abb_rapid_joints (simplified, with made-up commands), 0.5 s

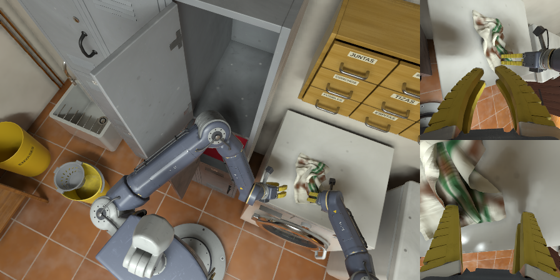R joints 85 52 -111 91 -130 69 16, 659 -411 868, 27 -10 -96, 22 -96 17, 110. L joints 113 -14 -136 109 44 -55 -162, 549 -199 983, 60 -42 -68, 11 -80 59, 22. Camera 131 -128 2229, 31 25 -92, 60 -80 -1
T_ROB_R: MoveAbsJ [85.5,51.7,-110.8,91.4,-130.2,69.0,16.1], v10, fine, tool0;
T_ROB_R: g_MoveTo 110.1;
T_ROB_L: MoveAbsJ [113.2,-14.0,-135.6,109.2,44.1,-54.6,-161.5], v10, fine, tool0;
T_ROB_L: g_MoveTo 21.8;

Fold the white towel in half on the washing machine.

T_ROB_R: MoveAbsJ [85.1,53.3,-110.3,88.0,-127.8,67.3,11.4], v80, fine, tool0;
T_ROB_R: g_MoveTo 109.8;
T_ROB_L: g_MoveTo 20.5;
